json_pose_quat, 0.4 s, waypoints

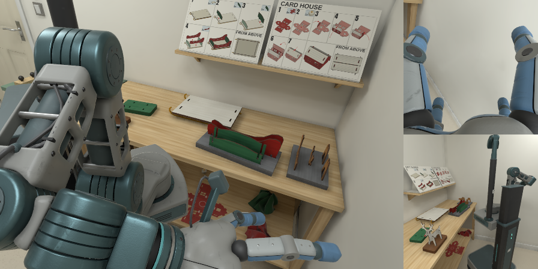R 111 -434 1141, 80 -34 -50, -43 -90 -7, 160, tips 0 -93 158, 93 0 158, 0 93 158, -93 0 158. Base. Camera -68 -514 1487, 42 71 -57, 88 -47 6
{"arm": {"position": [0.111, -0.434, 1.141], "rotation": [0.079, 0.840, -0.207, 0.496], "gripper": 0.160, "thumb": [0.000, -0.093, 0.158], "index": [0.093, 0.000, 0.158], "middle": [0.000, 0.093, 0.158], "ring": [-0.093, 0.000, 0.158]}, "base": [0.000, 0.000, 0.000]}

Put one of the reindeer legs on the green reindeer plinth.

{"arm": {"position": [0.112, -0.434, 1.141]}, "base": [0.009, 0.000, 0.063]}
